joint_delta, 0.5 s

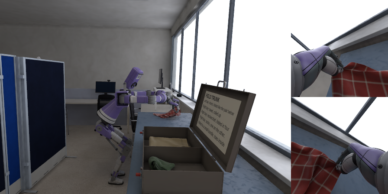R joints 128 18 -91 78 45 -82 83, 700 -57 94, 18 -5 -98, 92 -33 19, 0, tips 16 43 122, 21 56 125, 4 55 124, -13 52 122. L joints 128 29 -92 68 43 -73 76, 760 218 104, 23 12 -97, -85 -46 -26, 0, tips 16 -43 123, 22 -54 126, 4 -53 125, -13 -48 122. Torso joints 284. Base. Camera 307 -2293 543, 1 99 -12, 100 -1 3

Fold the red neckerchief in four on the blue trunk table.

R560518489491453566453501t501508497i500493498m500497499r500500500 L557530514567451505477500t501489496i499508497m500503499r500500500 B500500500
